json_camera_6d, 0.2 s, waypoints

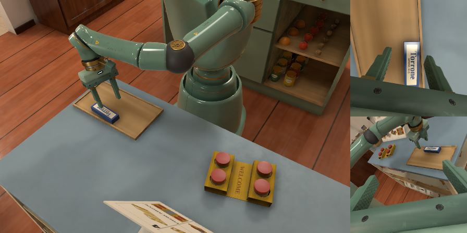R -271 -499 1112, 22 90 -37, -91 32 25, 110. L -221 -57 1012, 23 82 52, -79 47 -40, 56. Base. Camera 1568, -4 -67 -74
{"right": {"position": [-0.271, -0.499, 1.112], "rotation": [-0.342, -0.285, -0.895, -0.914, 0.323, 0.246], "gripper": 0.110}, "left": {"position": [-0.221, -0.057, 1.012], "rotation": [0.574, 0.322, -0.753, -0.787, 0.473, -0.397], "gripper": 0.056}, "base": [0.000, 0.000, 0.000]}

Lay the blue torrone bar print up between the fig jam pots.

{"right": {"position": [-0.271, -0.500, 1.111], "rotation": [-0.342, -0.287, -0.895, -0.914, 0.324, 0.245], "gripper": 0.110}, "left": {"position": [-0.265, -0.075, 1.031], "rotation": [0.683, 0.270, -0.679, -0.686, 0.555, -0.470], "gripper": 0.056}, "base": [0.000, 0.000, 0.000]}
